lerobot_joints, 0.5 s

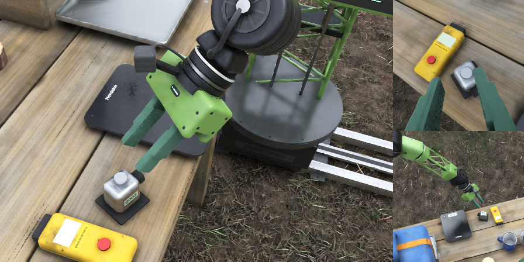R joints 6 40 102 -80 24 -70, 968 -197 965, 46 -46 -76, -70 -71 0, 37. Torso joints 600. Camera 1288 -51 1433, -64 -13 -76, -30 95 8
{"j1.pos": 6.2, "j2.pos": 39.8, "j3.pos": 101.8, "j4.pos": -80.2, "j5.pos": 24.2, "j6.pos": -70.0, "grip.pos": 35, "t1.pos": 599.9}

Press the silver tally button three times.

{"j1.pos": 0.8, "j2.pos": 36.3, "j3.pos": 109.8, "j4.pos": -98.7, "j5.pos": 32.1, "j6.pos": -47.4, "grip.pos": 100, "t1.pos": 599.9}
